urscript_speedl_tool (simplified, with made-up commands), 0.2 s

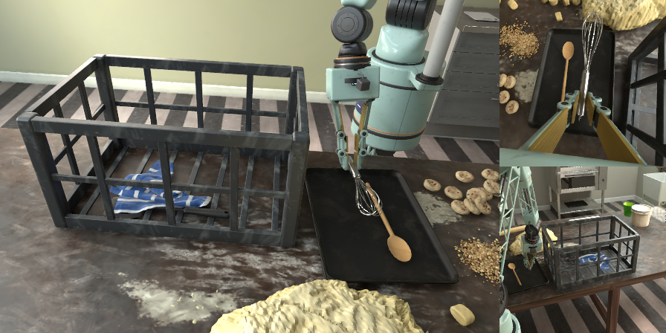R 290 561 828, 10 94 -34, -99 11 1, 19. Camera 691, 2 58 81, 100 -3 0

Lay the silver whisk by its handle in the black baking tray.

speedl(in_tool([-0.080, 0.006, 0.196, 0.00, -0.17, -0.18]), a=5)
rq_move(255)
